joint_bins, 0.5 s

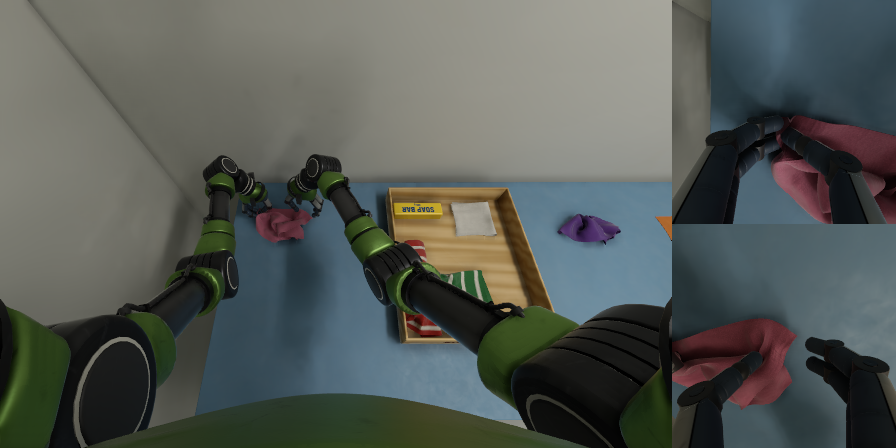R joints -26 33 57 34 -67 119, 613 104 61, 0 0 -100, -18 -98 0, 46, tips 0 -32 146, 12 31 147, -12 31 147. L joints 11 29 57 35 -88 84, 632 276 14, 0 8 -100, 13 -99 -8, 0, tips 0 5 143, 12 -9 145, -12 -8 145. Torso joints 677. Base. Head 0 60. Camera 100 1 866, 49 0 -87, 0 -100 0

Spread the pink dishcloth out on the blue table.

121 120 133 90 166 205 88 128 129 128 128 127 128 128 127 128 128 128 128 128 128 128 0 128 128 128 128 128 128 128 128 128 128 128 128 128 128 128
